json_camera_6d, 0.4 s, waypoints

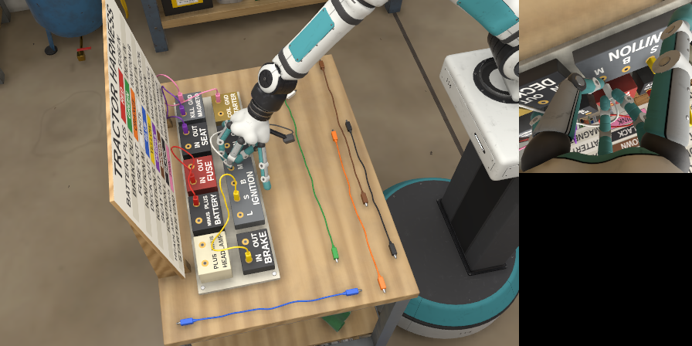R -66 -35 1342, -42 70 58, -75 8 -65, 20, tips 0 -17 146, 109 -35 133, 11 14 147, -11 14 147, -113 -37 129. Base. Camera 1171, -5 -55 -84
{"arm": {"position": [-0.066, -0.035, 1.342], "rotation": [0.505, 0.710, -0.491, -0.752, 0.082, -0.654], "gripper": 0.020, "thumb": [0.000, -0.017, 0.146], "index": [0.109, -0.035, 0.133], "middle": [0.011, 0.014, 0.147], "ring": [-0.011, 0.014, 0.147], "little": [-0.113, -0.037, 0.129]}, "base": [0.000, 0.000, 0.000]}

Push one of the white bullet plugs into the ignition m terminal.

{"arm": {"position": [-0.065, -0.032, 1.348], "rotation": [0.506, 0.710, -0.491, -0.751, 0.082, -0.655], "gripper": 0.005, "thumb": [0.000, -0.018, 0.146], "index": [0.113, -0.036, 0.129], "middle": [-0.003, 0.011, 0.141], "ring": [0.005, 0.012, 0.141], "little": [-0.113, -0.037, 0.129]}, "base": [0.000, 0.000, 0.000]}
